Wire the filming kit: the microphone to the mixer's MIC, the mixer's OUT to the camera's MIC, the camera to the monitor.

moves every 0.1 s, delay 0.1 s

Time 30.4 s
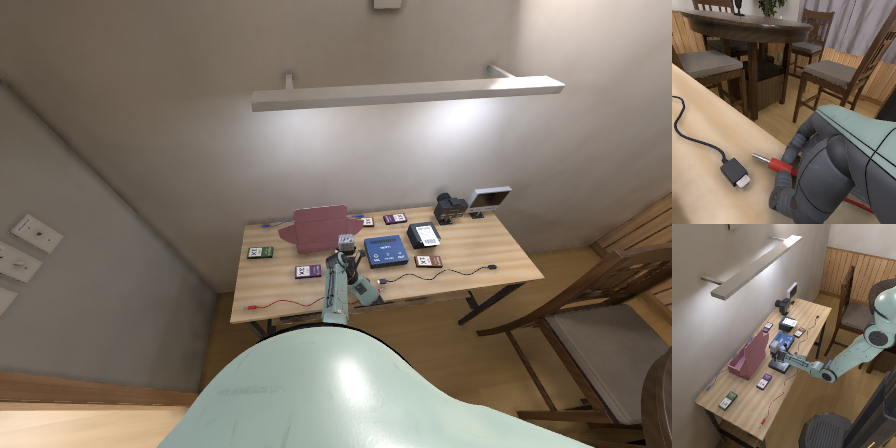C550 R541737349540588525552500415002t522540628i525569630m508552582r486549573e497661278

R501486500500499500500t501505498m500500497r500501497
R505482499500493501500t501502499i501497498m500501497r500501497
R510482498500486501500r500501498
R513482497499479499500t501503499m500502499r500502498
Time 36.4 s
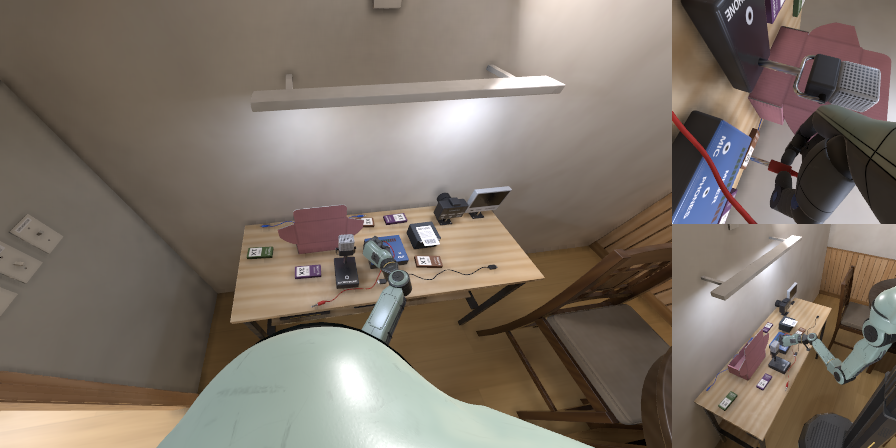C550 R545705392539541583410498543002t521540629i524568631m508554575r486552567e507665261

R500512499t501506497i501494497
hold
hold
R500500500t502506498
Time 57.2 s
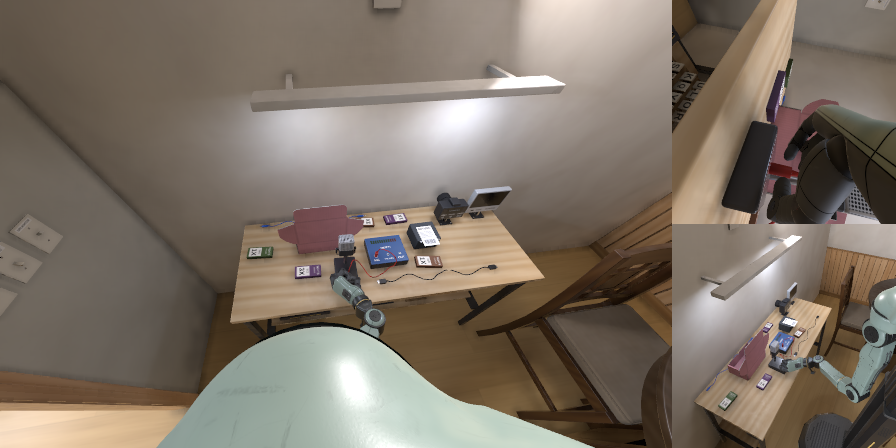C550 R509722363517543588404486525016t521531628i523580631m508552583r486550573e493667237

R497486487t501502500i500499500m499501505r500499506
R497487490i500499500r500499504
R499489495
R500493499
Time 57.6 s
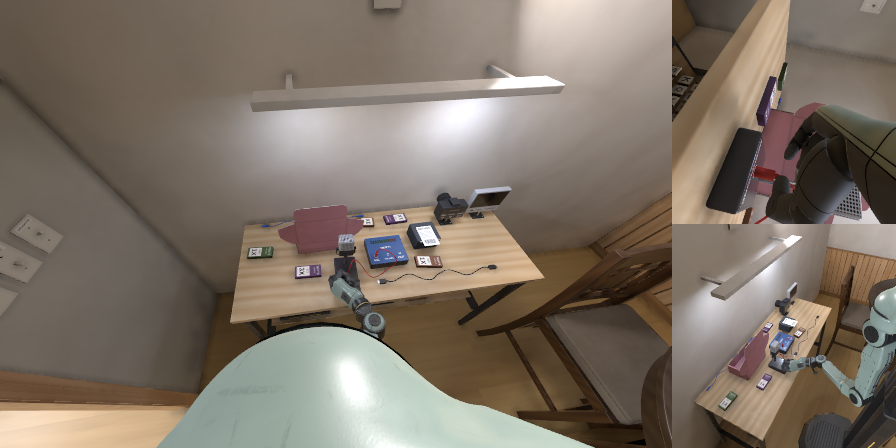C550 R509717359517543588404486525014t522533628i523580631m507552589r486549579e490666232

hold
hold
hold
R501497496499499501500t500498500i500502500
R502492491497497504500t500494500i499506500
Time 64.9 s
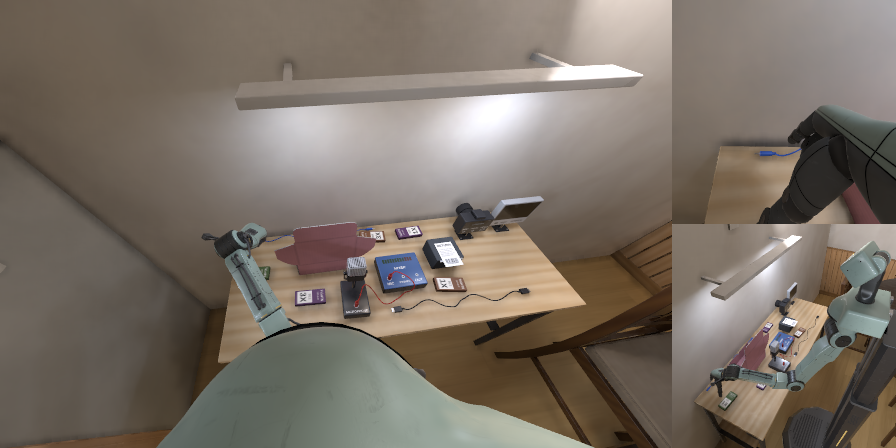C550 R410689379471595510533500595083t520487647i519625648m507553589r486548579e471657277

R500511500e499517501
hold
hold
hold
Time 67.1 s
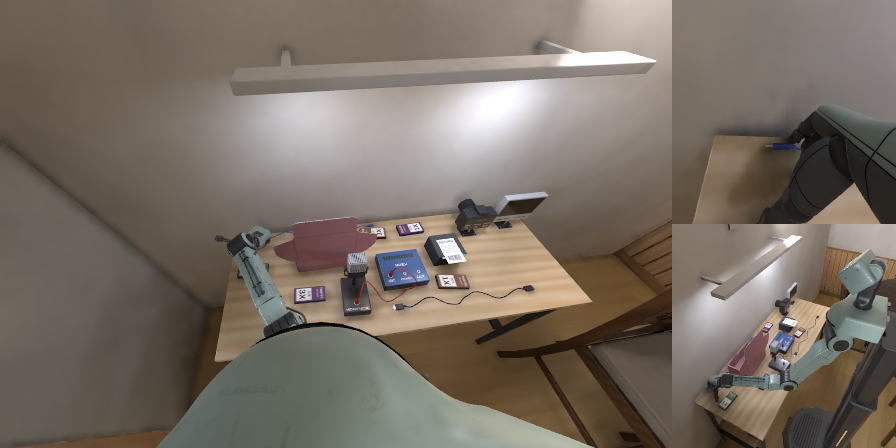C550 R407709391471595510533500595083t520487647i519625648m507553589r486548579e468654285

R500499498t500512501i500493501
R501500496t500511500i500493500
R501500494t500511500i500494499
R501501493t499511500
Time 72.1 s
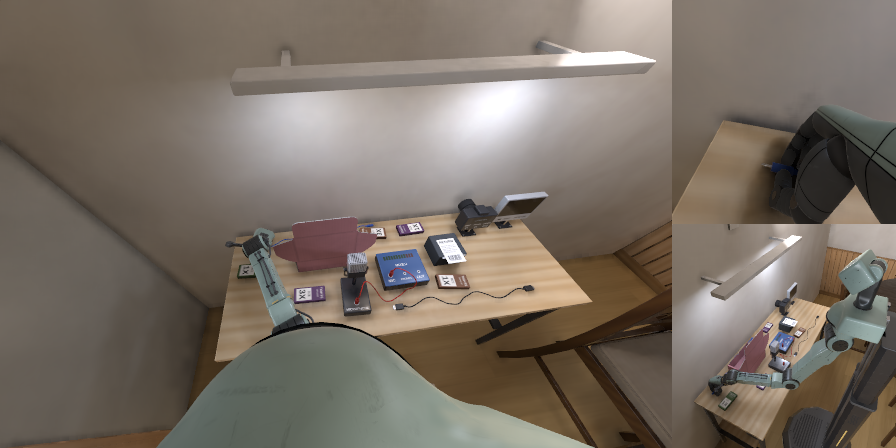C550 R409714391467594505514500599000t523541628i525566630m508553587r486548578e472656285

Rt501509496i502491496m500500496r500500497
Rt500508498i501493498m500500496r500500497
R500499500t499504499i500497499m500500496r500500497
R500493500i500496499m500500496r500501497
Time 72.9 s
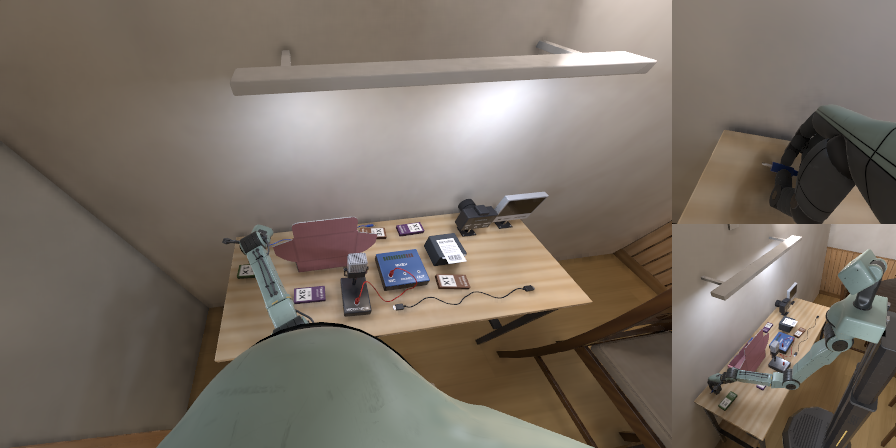C550 R409706391467594506514498599000t522541628i525566630m508553578r486550570e473656283

R500466494504500498500t501505498i501495498r500501498
R502461493504500497500t501506497i501494497r500502499
R503454492505500496500t501507497i501493497
R505450492506500496500t501509496i501492496
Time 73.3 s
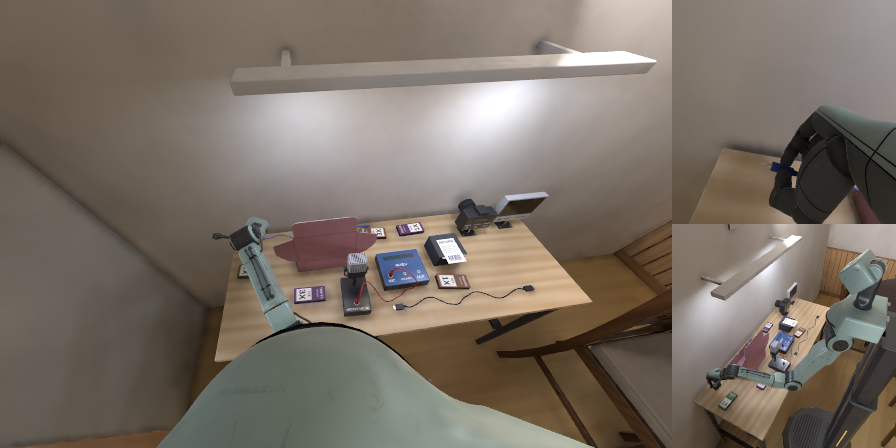C550 R410689388470595512514492599000t523541628i525566630m508554576r486552568e473657281

R508449491507500495500t501510495
R513448492507500493500i502492495
R517449494507499492500t501511495i502490495
R522452497506498491500
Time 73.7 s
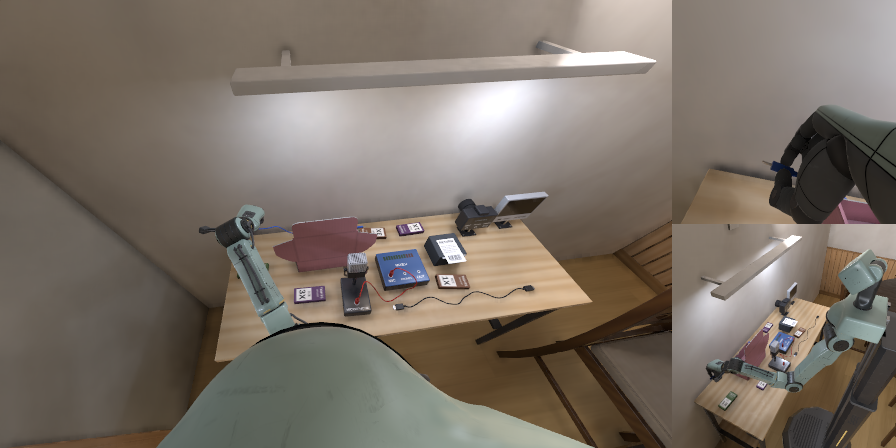C550 R415667385478595523513479597000t523542628i525566630m508554576r486552568e472658279

R527455499505498491500
R532458502504497490500
R536462504503497490500
R538466506502497490500
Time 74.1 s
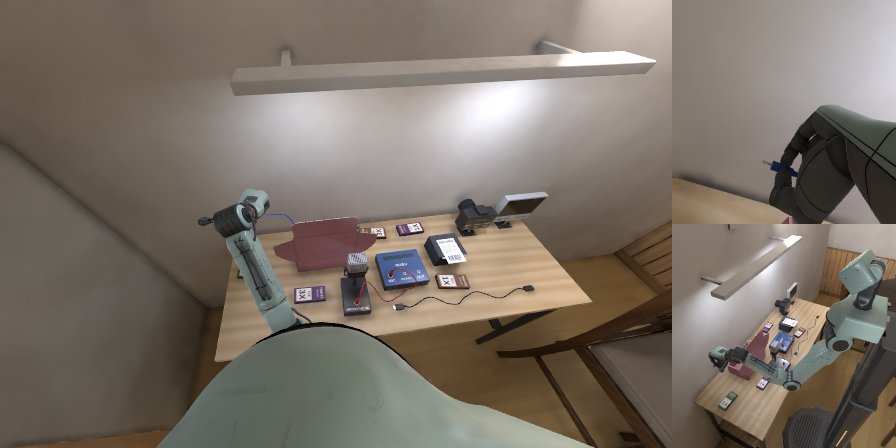C550 R428647385490595530505471595000t523542628i525566631m508554576r486552568e472657282

R536472507502497490500
R528480506502498492500
R518488504501498495500
R508495502
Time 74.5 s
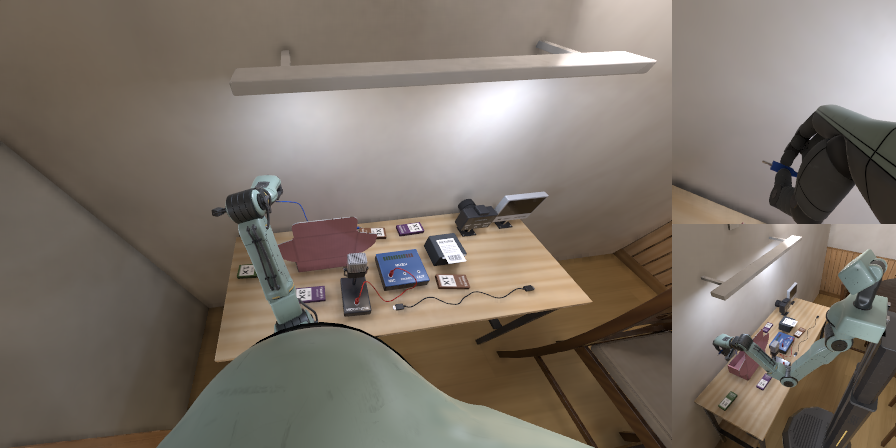C550 R442637388500595533498467595000t523542628i525566631m508554576r486552568e474654288

R502498501500500499500t500507497i501493497
R500500500t500505498i500496498
Ri501496498
hold
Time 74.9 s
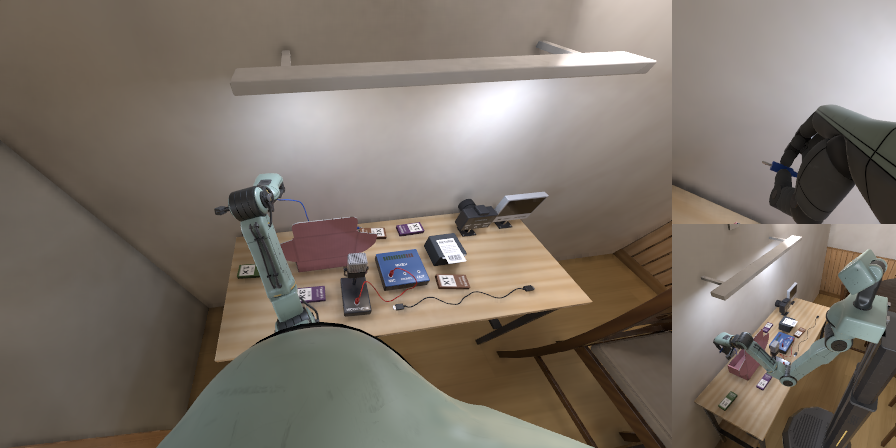C550 R443636388502595532497468595000t523542629i525566631m508554576r486552568e474654289

hold
hold
R506496501500500499500
R514491503500499497500
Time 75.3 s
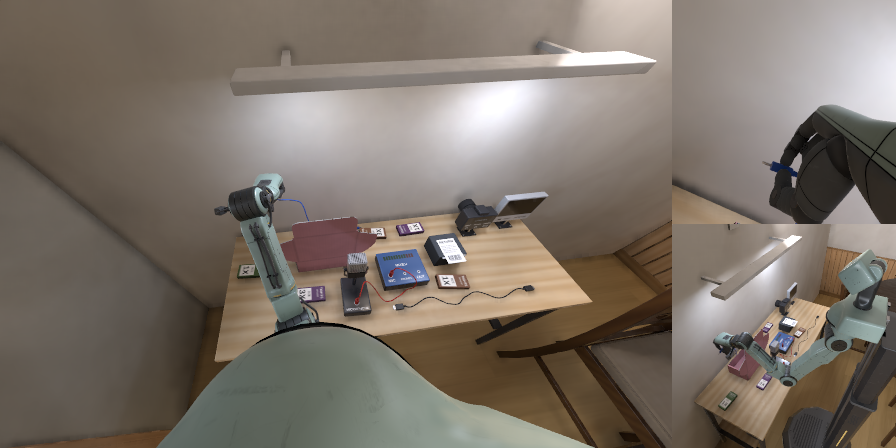C550 R443636388502595532497468595000t523542629i525566631m508554576r486552568e474654289

R526485506501497494500
R536482509502496491500
R542479511502495490500
R545478512502494489500t501506497i501494497
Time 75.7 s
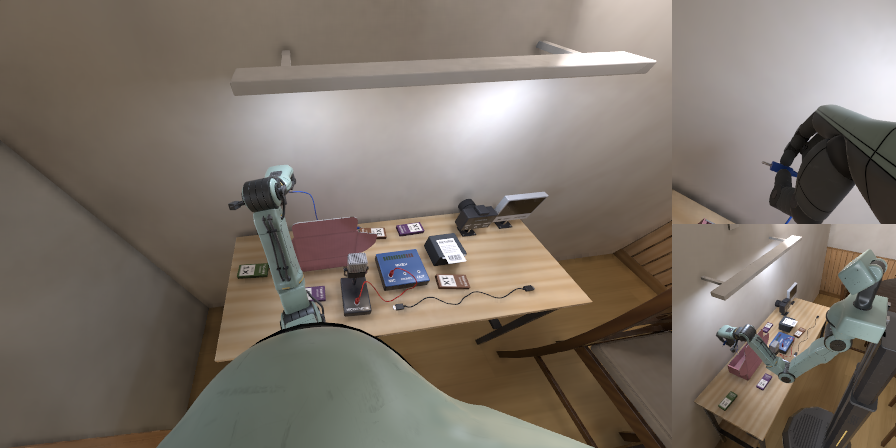C550 R456629392510593535489466593000t523542629i525566631m508554576r486552568e477652293

R546479513502494489500t501507497i501493497
R546480513503494489500t501508496i501492496
R546480513504492488500t501509496i501492496
R546481514505491488500t501510495i502491495
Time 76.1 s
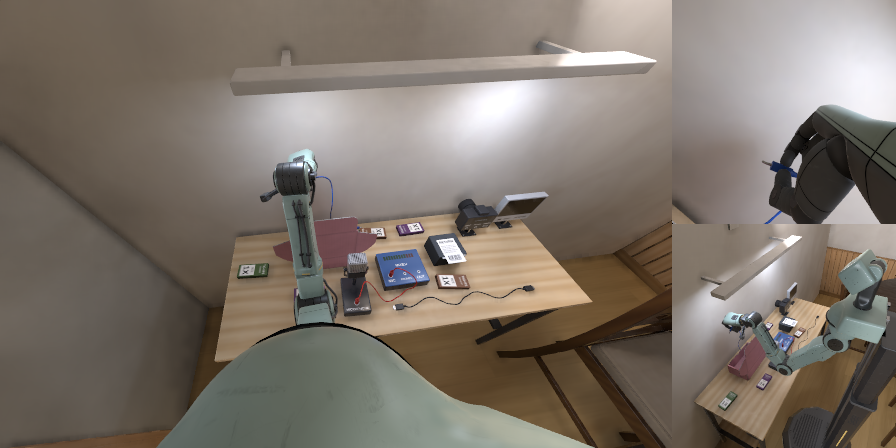C550 R477620398522589540474466590000t523542628i525566631m508554576r486552568e485649300

R546480514506491489500t501511495
R547481514507491489500
R546481514508490489500i501490495
R546480514509490489500
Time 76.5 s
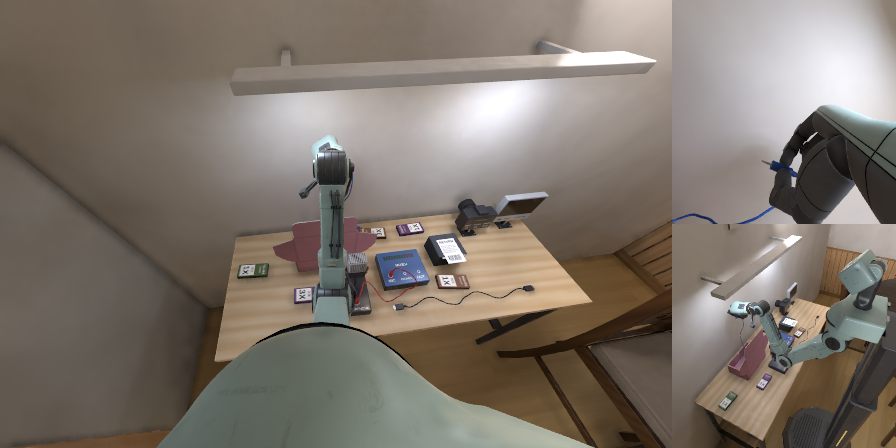C550 R497611405530580552455464582000t523542629i526566631m508554576r486552568e496646305

R546479513510490490500
R546479512512490492500
R546477510515491495500
R546475506517493497500
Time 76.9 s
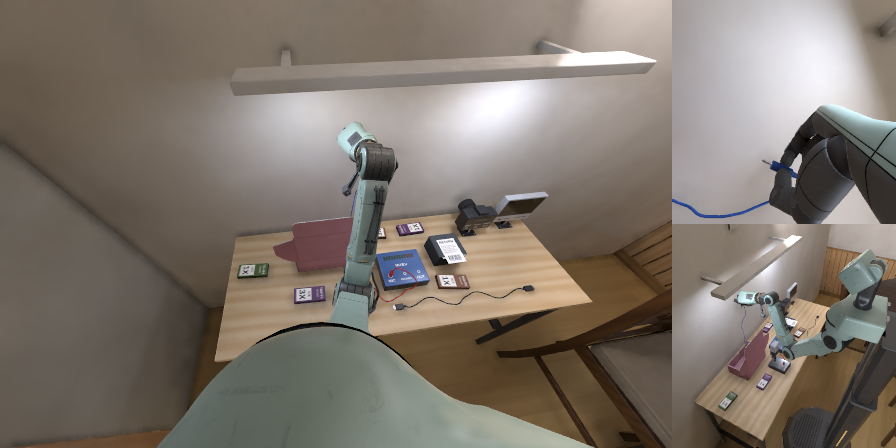C550 R518601412530566569438459567000t523542629i525566631m508554576r486552568e510644307

R545473498519495500500
R543473490519496504500
R541474481516498505500
R539475474513500504500
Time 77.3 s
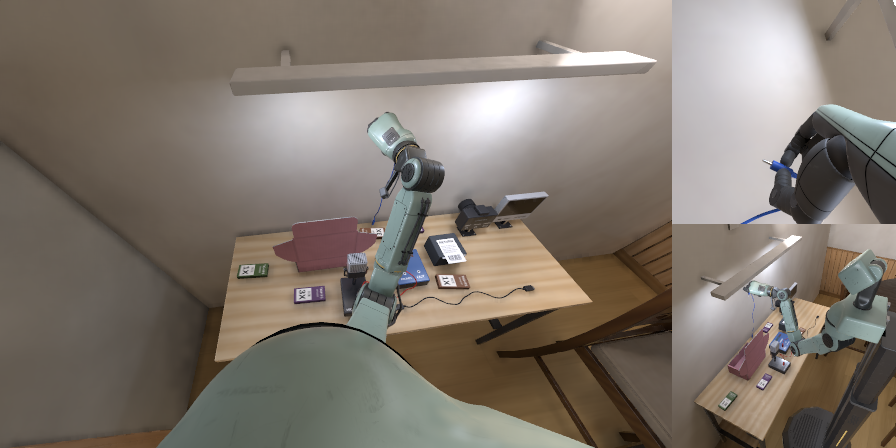C550 R537588411523546586435442549000t523542629i525566631m508554576r486552568e523645302

R536477470509500502500
R535479467505500500500
R536481466502500499500
R536482466
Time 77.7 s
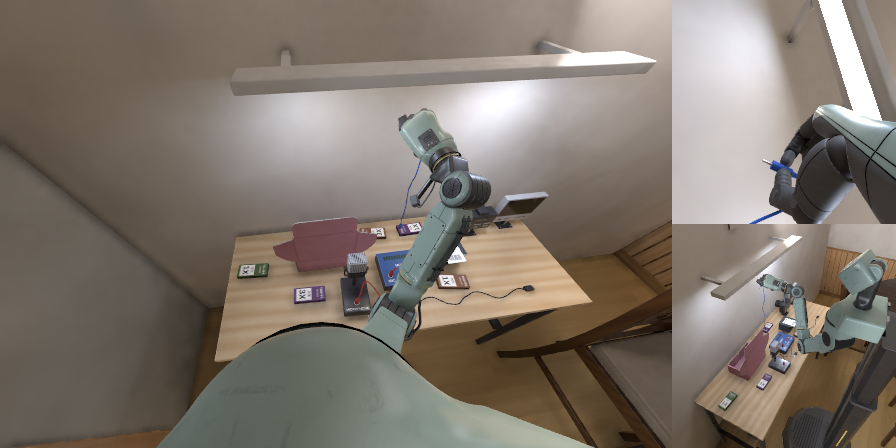C550 R553578397522536591436435541000t523542629i525566631m508554576r486552568e533645295

R536482466499501498500
R537482466498501497500
R537481467497501497500
R538482469496501497500
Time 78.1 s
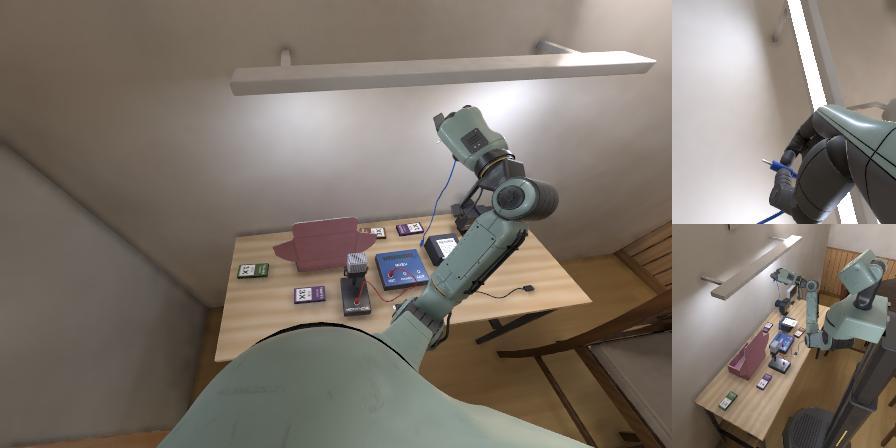C550 R570570382524536590435437543000t523542629i525566631m508554576r486552568e547641291

R540481471496502497500
R541480472495502497500t501509495i502491495
R542480475494503497500t501508496i502492496
R543479479494503498500t500507496i501493496
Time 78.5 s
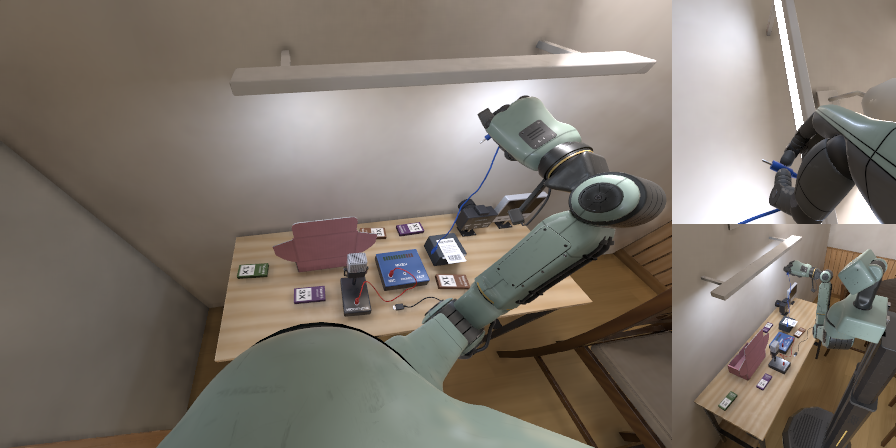C550 R588562370528541587433443548000t523542629i525566631m508554576r486552568e562631286

R545478484494504498500t500505498i500496498
R546478489494505498500
R547478495493506499500t500506497i501495497
R548479500493507500500t500507496i501493496
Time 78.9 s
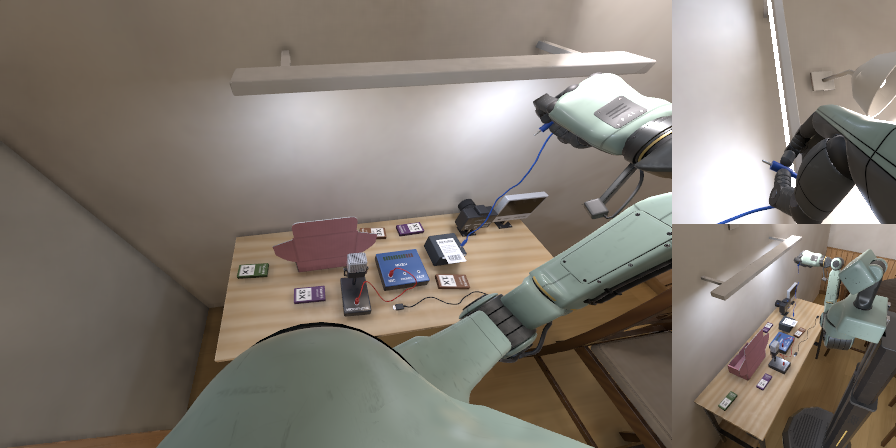C550 R608553364534547581435450557000t523542629i525566631m508554576r486552568e576616283

R548481505493507500500t501508496
R549485509492508500500t501509495i502492495
R550493513492508501500t501510495i502491495
R550501516492508501500i502490495
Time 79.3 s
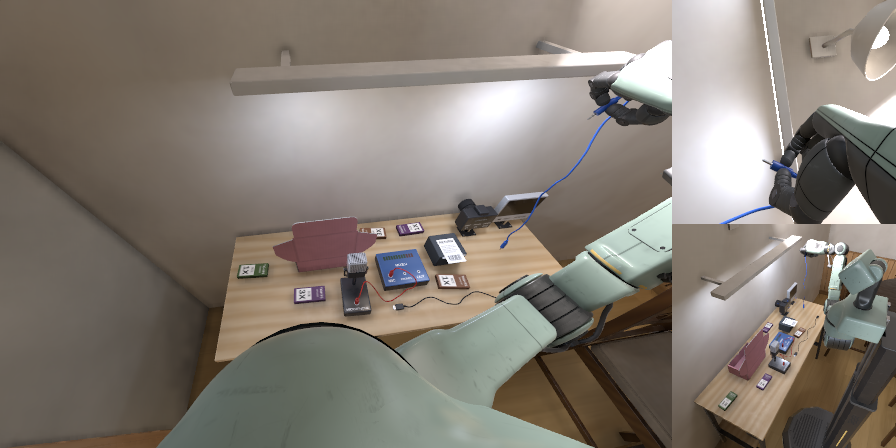C550 R630546366541557571441457568000t523542628i525566631m508554576r486552568e585597285

R547513516492508501500
R542524515493507501500
R536535511494506501500
R529543507495504500500
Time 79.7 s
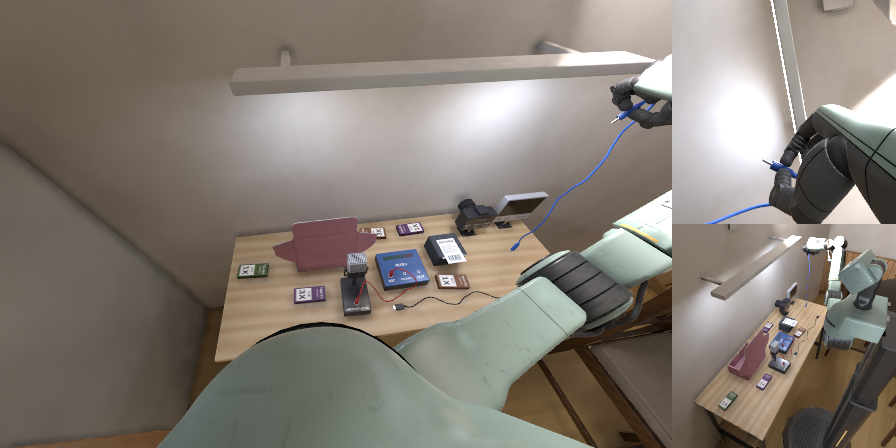C550 R650553372545566560449464578000t523542628i525565631m508554576r486552568e588583287

R523548504496503500500
R519551501497502500500
R514552499498501500500
R510552496t500509496i501492496
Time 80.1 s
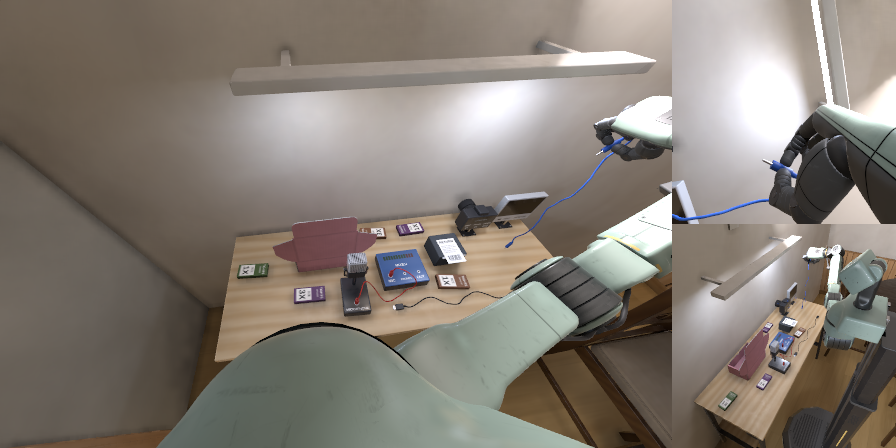C550 R660575373547570555452468582000t523542628i525565631m508554576r486552568e587586287

R506552494t500508496i501493496
R503553492t500505498i501496498m500501499r500500499
R500553490500500499500
R497552489501499499500
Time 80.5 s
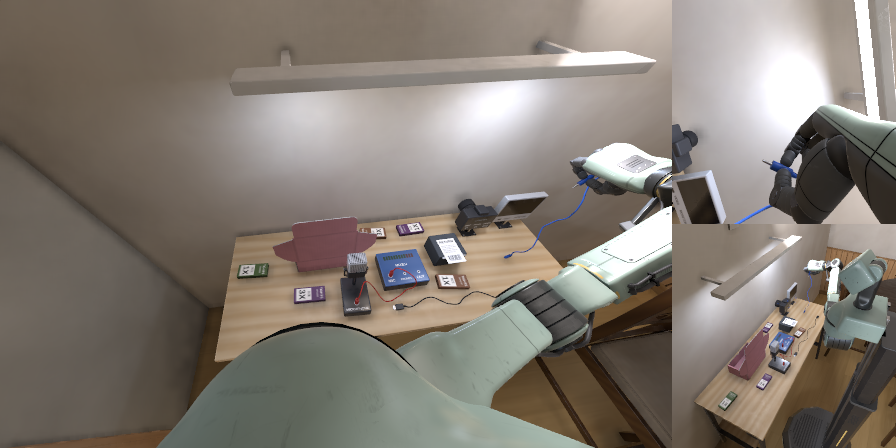C550 R663598370547570554452468582000t523542629i525566631m508554575r486552567e584599283

R494552488502499499500
R492552487503500498500
R488551485504500498500
R485549484505499497500
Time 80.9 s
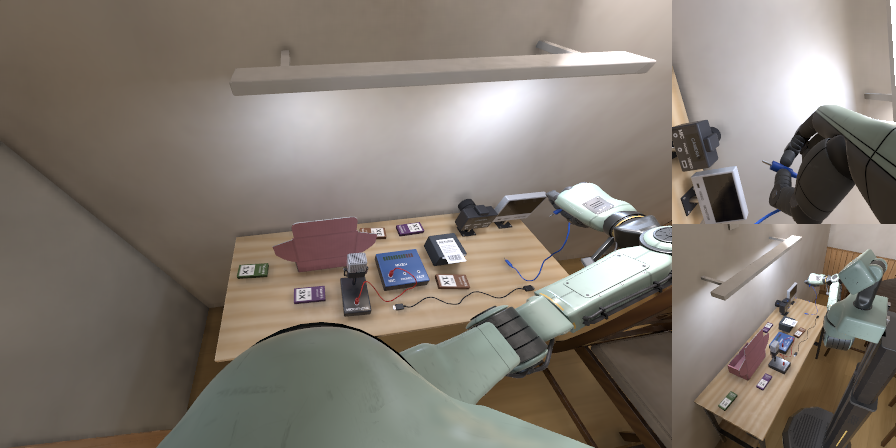C550 R660621364548567557451467580000t523542629i525566631m508555575r486552567e578617278

R482548483505499497500
R478547482506499497500
R474545482506499496500
R471543483506499495500i501495497m500499501r500500501
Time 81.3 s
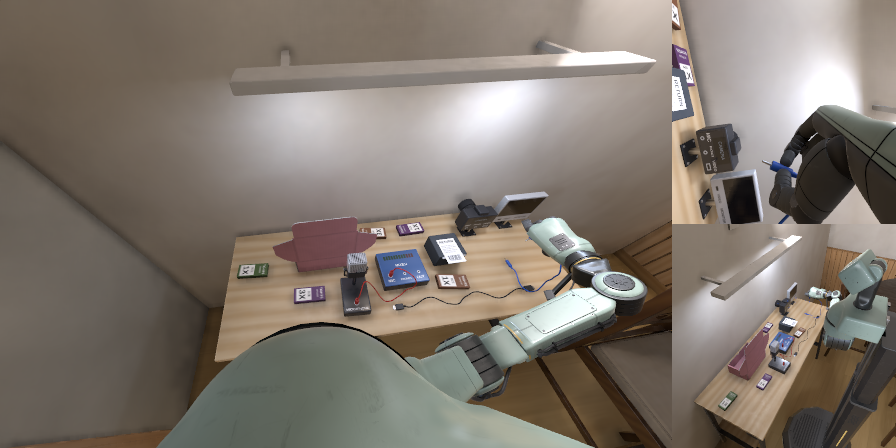C550 R652641357550559563448462577000t523542629i525566631m508555575r486552567e566635270

R467540485506499494500
R463538486506498493500
R459534489505498492500
R456530492503498492500i501494497
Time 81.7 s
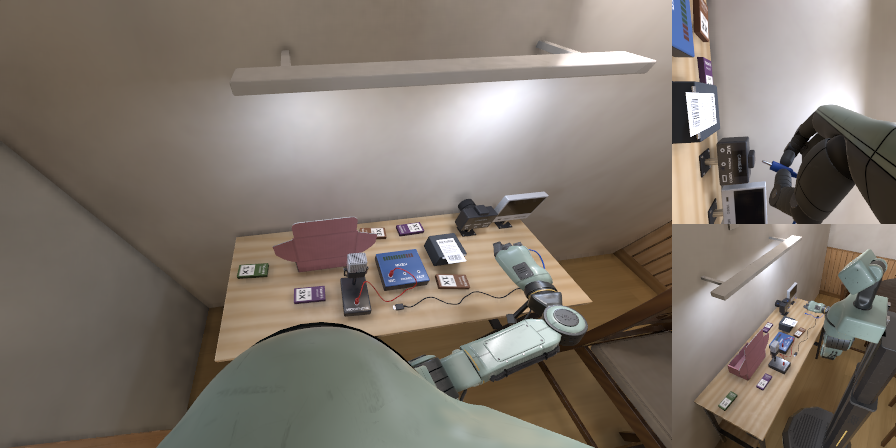C550 R637658350554548569443461572000t523542629i525566631m508554576r486552568e549651262

R453526497502497491500t501507496
R451522500501497491500t501508496i501493496
R449518504499497490500t501509495i501492495
R449514508498497490500t500506497i501494497
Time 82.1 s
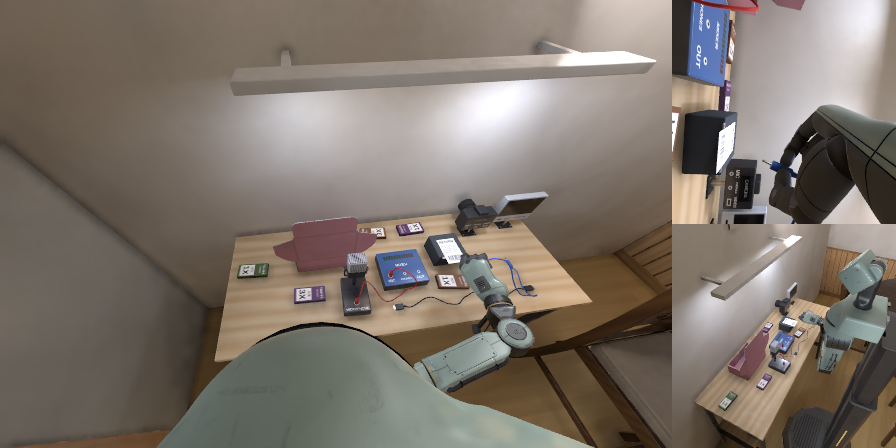C550 R616669349558538572436468569000t523542628i525566631m508554576r486552568e529661256

R448510512496496490500t500505498i501496498
R449506515495496489500i501495498
R452503516495497489500
R457500516495497491500t500506497i501494497
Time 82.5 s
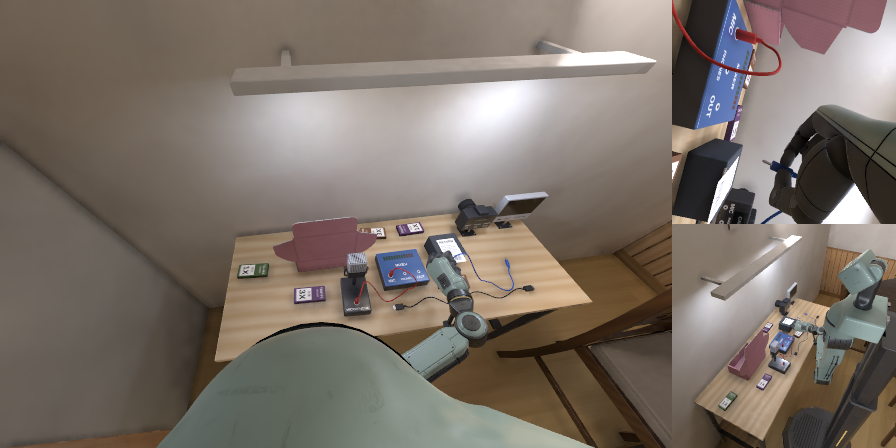C550 R594672354561533572428483568000t523542628i525566631m508554576r486552568e511666251

R468499513496497493500t500507496i501493496
R480499509498498496500t501509496i502492496
R491500504499499498500i502491495
R498500501t501506497i501494497
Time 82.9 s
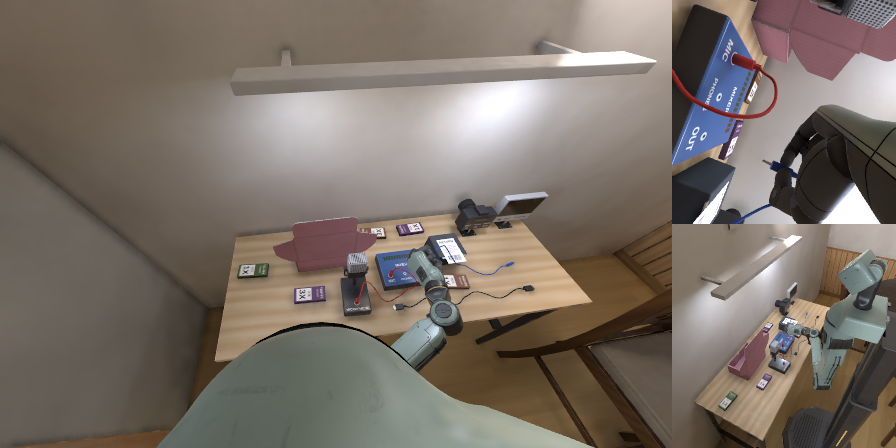C550 R581672359562531572425494566000t523542628i525566631m508554576r486552568e503667248

Rt500505498i500496498
hold
hold
hold
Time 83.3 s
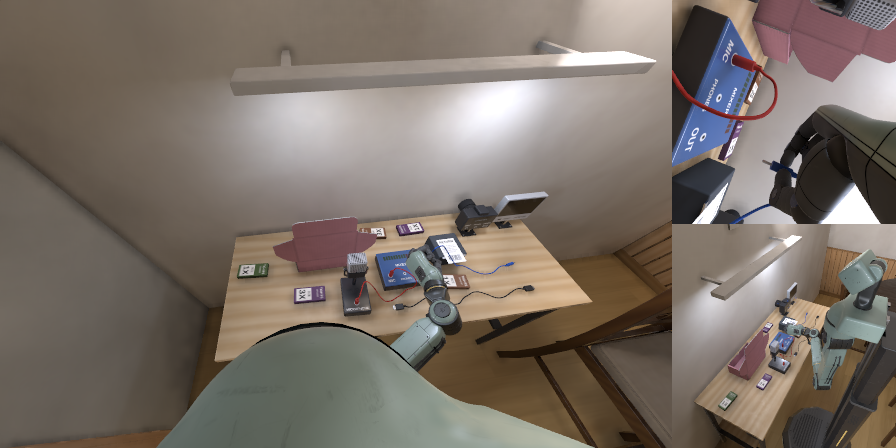C550 R581672359562531572425494566000t523542629i525566631m508554576r486552568e502667248

hold
R500505500
R499512500501500499500
R499521499502500498500
R498528499502500497500
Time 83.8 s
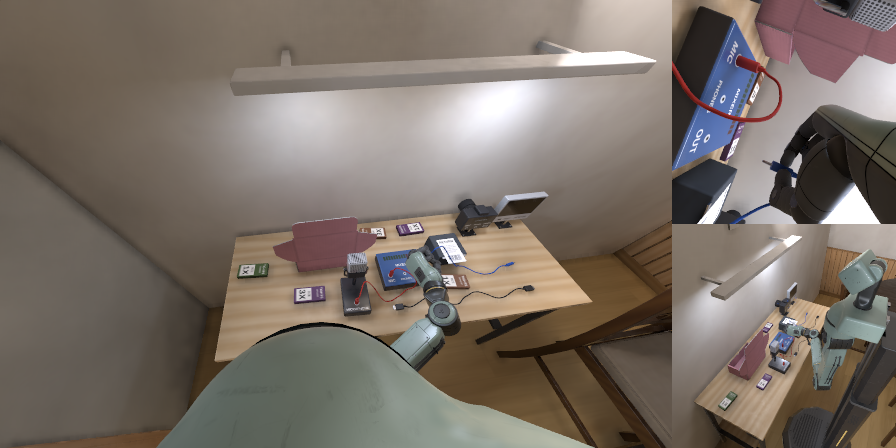C550 R581674359562530573425494566000t523542629i525566631m508554576r486552568e502667248

R499529499502500497500
R499527499502500498500
R499521499i501494497
R499514500
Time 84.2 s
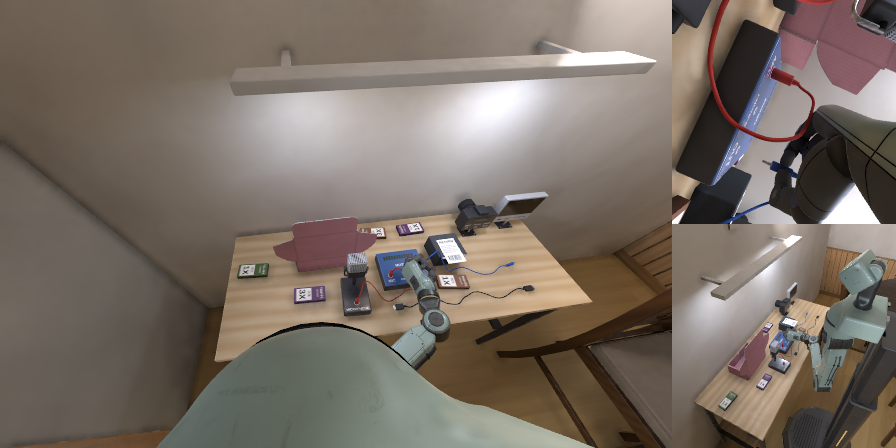C550 R581686359563525574425495566000t523542629i525566631m508554576r486552568e500667246

R500506500500500499500
hold
hold
hold
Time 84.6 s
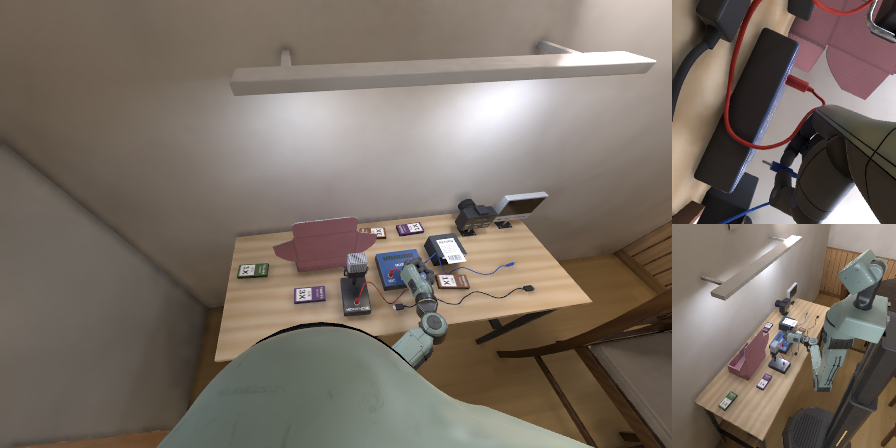C550 R581690359563524574425495566000t523542629i525566631m508554576r486552568e500667246

R500504500499500501500
R500508500499500503500
R500508500
R500507500499500501500
R500506500
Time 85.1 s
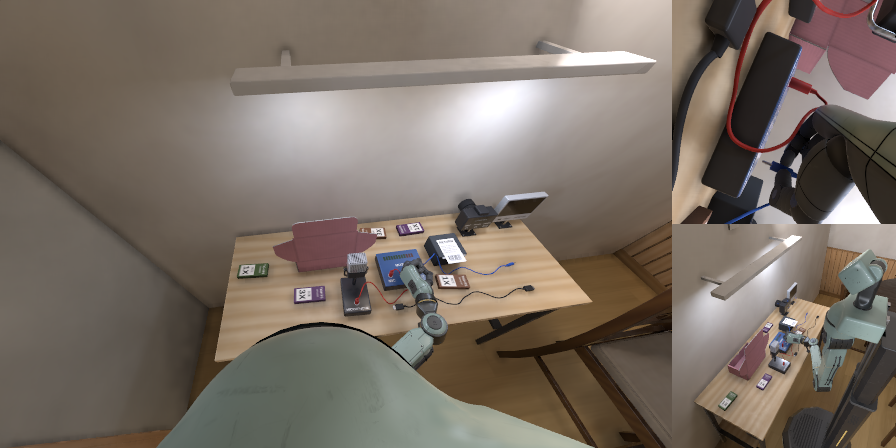C550 R581692359562527574425494566000t523542629i525566631m508554576r486552568e501667246

R500505500
R500505500i501494497
R500506500t501507497i501493496
Rt502508497i502492496
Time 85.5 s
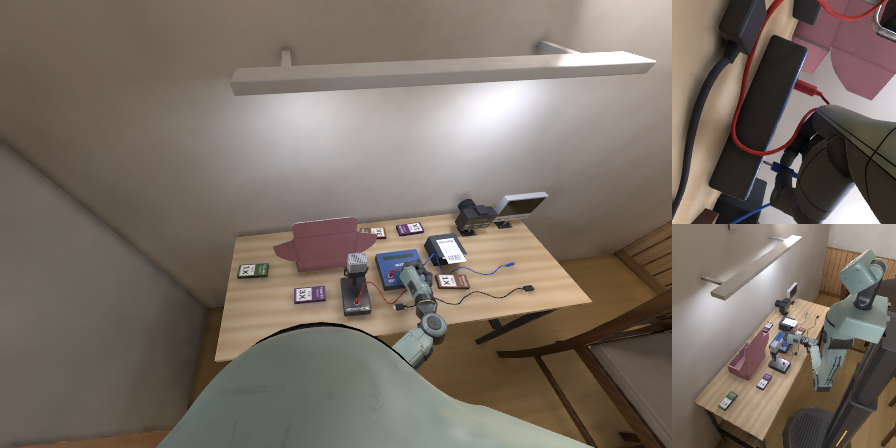C550 R581694359562527574425494566000t522542629i525566631m508554576r486552568e501667247

Rt502509496i502491495
R499504500t502510496i502490495
Rt503511495i502489494
hold
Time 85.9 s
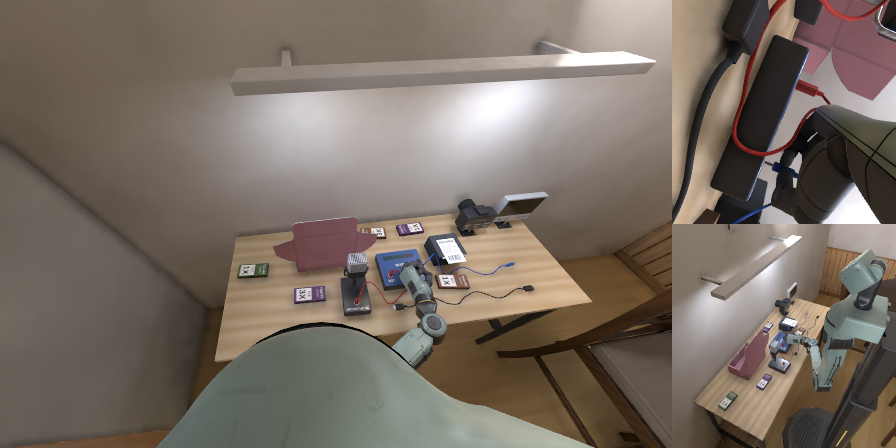C550 R581694359562527573425494566000t521542628i525566631m508554576r486552568e501667247

R500501499i501488493
R500498499
R500496499500500500500
R499494499t502509496i502490495
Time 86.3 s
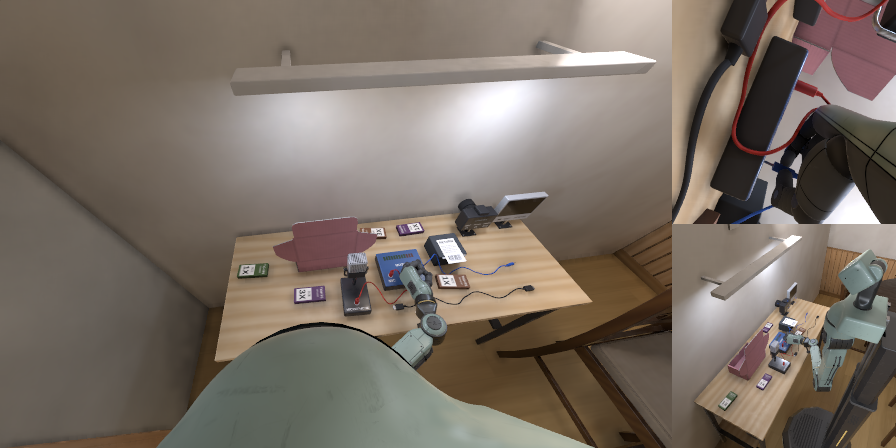C550 R581694358562528573425494566000t521543629i525566631m508554576r486552568e501667247

R499495499t501506497i501493496m500501499r500500499
Rt501505498i501494497
hold
hold
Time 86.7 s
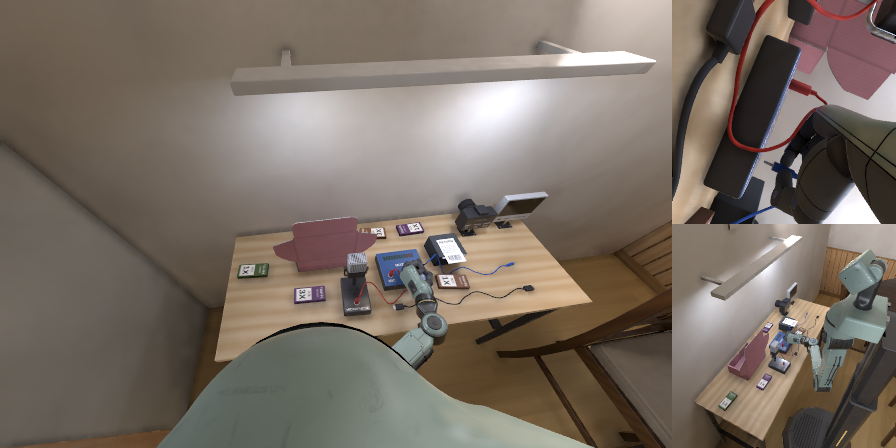C550 R580692358562528573425494566000t521542629i525566631m508554575r486552567e500667246

R500501500500500499500
R500503500499500497500
R500504500
R500504500500500498500
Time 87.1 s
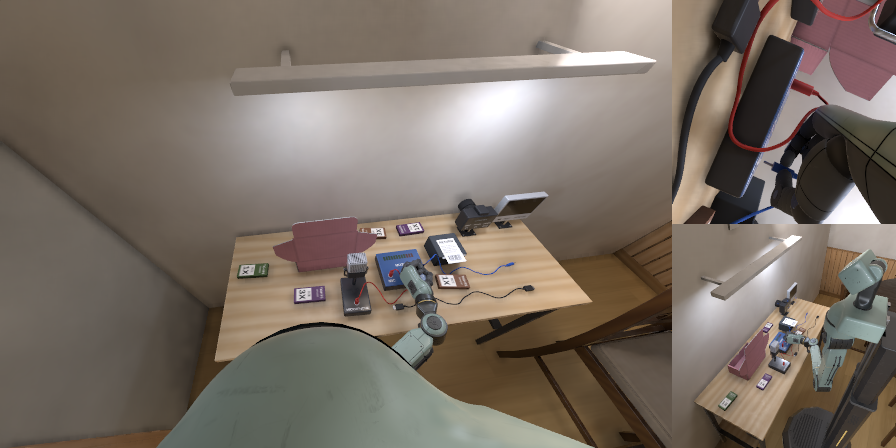C550 R580693358562527573425496566000t521542629i525566631m508555575r486552567e500667246

R500505500
R500505500
R500505500t502507497i502493496m500499501r500500501
R500506499t502508497i502492496
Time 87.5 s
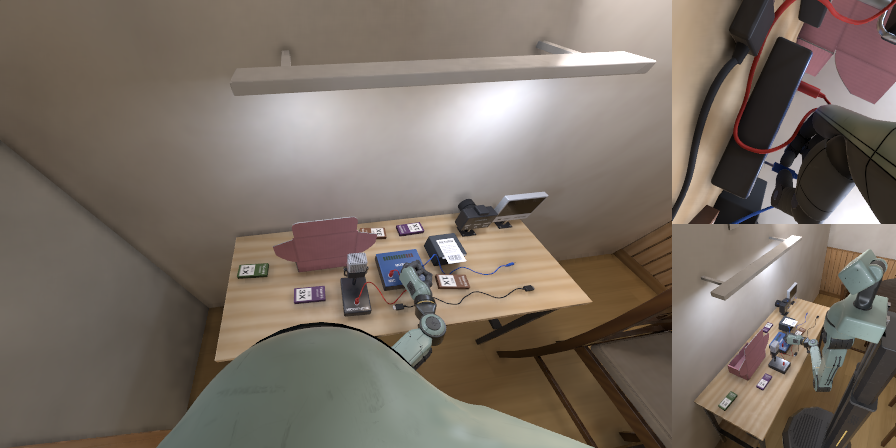C550 R581694358563526573425497566000t521542629i525566632m508555575r486552567e500667246

R500506500t503509496i502491495
Rt502510496i501489494
R499503500t503511495
Ri502488493
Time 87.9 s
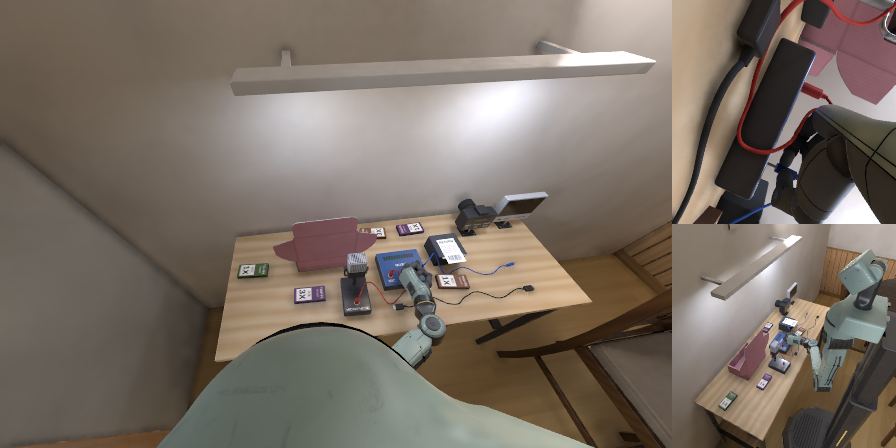C550 R581695358563526573425497566000t521542629i525566632m508554576r486552568e501667247

hold
hold
hold
hold
hold
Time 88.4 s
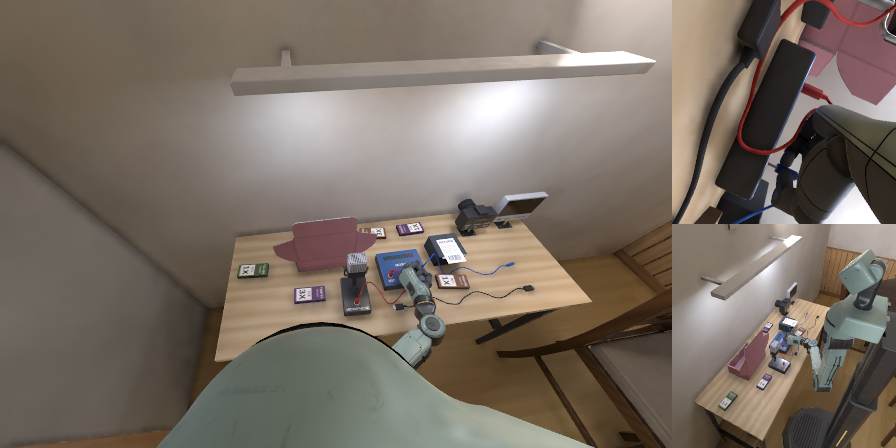C550 R581696358563526573425497566000t521542629i524566632m508554576r486552568e500667246

R500500500
R500497500
R500496502
R501496504t502508497i502491495
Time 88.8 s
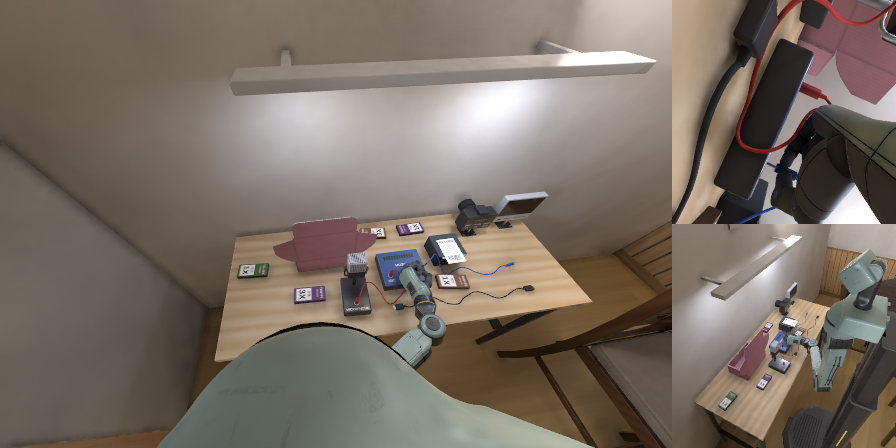C550 R581695358563526573425497566000t521542629i524566632m508554576r486552568e500667246

Rt501506498i501493496m500501499r500500499
R500499501
hold
hold
